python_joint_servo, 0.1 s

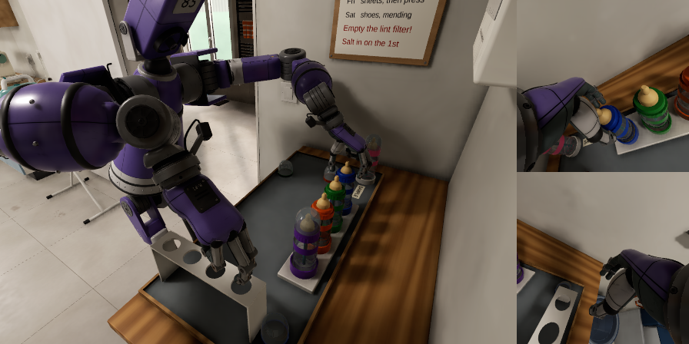R joints 144 65 -120 106 76 -65 54, 528 -317 1144, 0 1 -100, 98 -17 0, 64, tips 15 7 124, 24 86 125, 6 86 126, -10 40 66. L joints 116 47 -103 102 59 -67 71, 572 184 1049, -1 -1 -100, -99 -13 1, 62, tips 15 -8 124, 23 -85 125, 6 -85 125, -10 -40 66. Torso joints 487. Base. Camera 733 -527 1477, -47 71 -53, 84 54 -2
right.servo_j([2.520, 1.140, -2.090, 1.854, 1.323, -1.135, 0.937])
right.gripper.move(0.064)
right.move_thumb(0.015, 0.007, 0.124)
right.move_index(0.024, 0.086, 0.125)
right.move_middle(0.006, 0.086, 0.126)
right.move_ring(-0.010, 0.040, 0.066)
left.servo_j([2.031, 0.816, -1.793, 1.776, 1.032, -1.163, 1.245])
left.gripper.move(0.062)
left.move_thumb(0.015, -0.008, 0.124)
left.move_index(0.023, -0.085, 0.125)
left.move_middle(0.006, -0.085, 0.125)
left.move_ring(-0.010, -0.040, 0.066)
torso.move(0.487)
base.move(0.000, 0.000, 0.000)

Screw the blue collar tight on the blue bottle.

right.servo_j([2.519, 1.140, -2.090, 1.853, 1.323, -1.134, 0.936])
right.move_thumb(0.015, 0.006, 0.124)
right.move_ring(-0.010, 0.041, 0.066)
left.servo_j([2.026, 0.677, -1.792, 1.709, 1.008, -1.464, 1.676])
left.move_thumb(0.016, -0.008, 0.124)
